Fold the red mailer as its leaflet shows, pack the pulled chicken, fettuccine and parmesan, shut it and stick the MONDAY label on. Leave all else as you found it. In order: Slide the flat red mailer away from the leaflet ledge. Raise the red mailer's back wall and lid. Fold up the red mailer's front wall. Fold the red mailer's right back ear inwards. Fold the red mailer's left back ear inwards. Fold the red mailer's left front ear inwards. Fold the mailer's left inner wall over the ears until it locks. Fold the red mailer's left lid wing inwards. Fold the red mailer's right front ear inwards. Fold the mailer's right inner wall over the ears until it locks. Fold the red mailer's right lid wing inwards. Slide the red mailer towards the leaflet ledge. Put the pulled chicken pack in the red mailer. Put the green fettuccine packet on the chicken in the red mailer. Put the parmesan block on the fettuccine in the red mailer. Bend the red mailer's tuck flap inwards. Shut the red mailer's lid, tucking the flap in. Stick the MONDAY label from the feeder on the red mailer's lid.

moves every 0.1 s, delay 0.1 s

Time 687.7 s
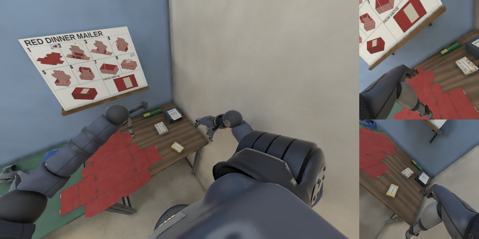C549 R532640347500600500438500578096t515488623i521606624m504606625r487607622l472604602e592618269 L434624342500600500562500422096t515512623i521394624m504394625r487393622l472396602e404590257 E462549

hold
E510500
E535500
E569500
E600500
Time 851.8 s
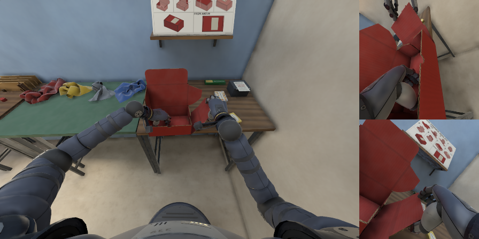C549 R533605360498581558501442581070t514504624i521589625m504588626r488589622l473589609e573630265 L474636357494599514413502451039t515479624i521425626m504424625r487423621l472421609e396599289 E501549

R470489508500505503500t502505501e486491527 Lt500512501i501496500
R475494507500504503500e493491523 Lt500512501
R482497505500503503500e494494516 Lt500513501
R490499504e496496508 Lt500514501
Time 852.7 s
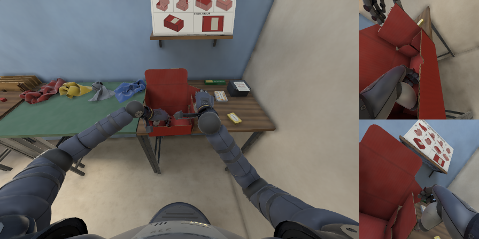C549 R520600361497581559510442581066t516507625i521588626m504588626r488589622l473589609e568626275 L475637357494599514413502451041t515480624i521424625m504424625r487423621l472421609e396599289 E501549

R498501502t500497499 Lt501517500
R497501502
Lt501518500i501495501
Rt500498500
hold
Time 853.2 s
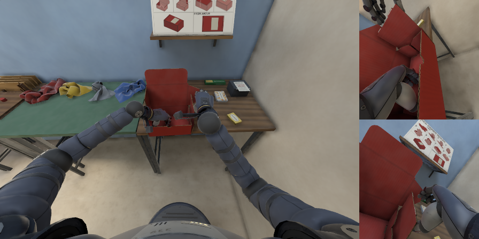C549 R520600361497581559510442581068t515506624i521588626m504588626r488589622l473589609e568626275 L475637357495599514413502451048t514487624i521424626m504424625r487423621l472421609e396599289 E501549

Lt501498500i500501500m500501500
R499503502t500507500i500495500m500494500r500495500l499496500 Lt501488499i500504499m500502499
R498507502t500513500i500489500m500488500r500488500l499490500e506499500 Lt502482499i500507499m500503500
R497512502499499500500t500513500i500489500m500488500r500488500e510499498 Lm500503500
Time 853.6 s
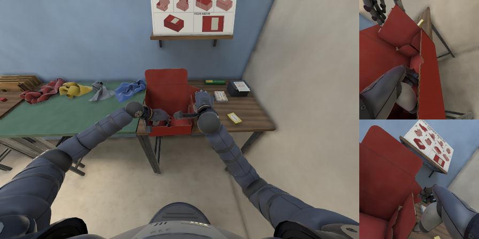C549 R520600361497581559510442581062t515508624i521585626m504585626r488585622l473585610e569626275 L474637357495599514413502451050t514489624i521422625m504425625r487423621l472421609e396599289 E501549

R497519502499498500500t501505500i500498500m500499499r500494500l500497498e511502492 Lt502484499
R496525502500496500500t502517498i500492499m500496499r500497500l500498499 Lm500500499
R496527501500492499500t503528493i500485497m500492498 Lt502491499i500504500m500499500
R496524501500488498500t502528492i500484497m500490498 Lt502495500i500502500m500498500
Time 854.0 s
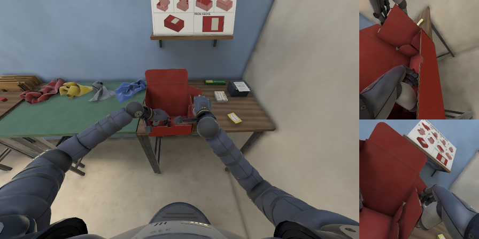C549 R518608361495581558506442581035t516526623i521574625m504576625r488576622l473578609e574627270 L474637357494599514413502451039t514481624i521425625m504427624r487423621l472421609e396599289 E501549

R496521501500482497500t499486503i500504501m500501501 Lt501498500i500501500
R496518501499477496500t498475506i500511503 Lt501500500m500498500
R496515502499475496500t499479504i500512502 Lt501501500i500500501
R496511503498475497500i501507500 Lt501502501
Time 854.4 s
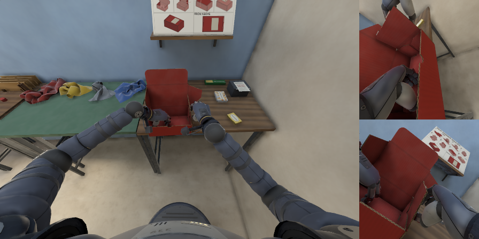C549 R517616360483582555480442579037t515522624i520573625m504574625r488575622l473577609e590622269 L474637357494599514413502451039t514480623i521425625m504425625r487423621l472421609e396599289 E501549

R494509504497475497500t500499500i501504500
R493507504496475496500
R493505504496475496500i502500501 Li501497500
R494504504496476496500i502498501 Lt502501500
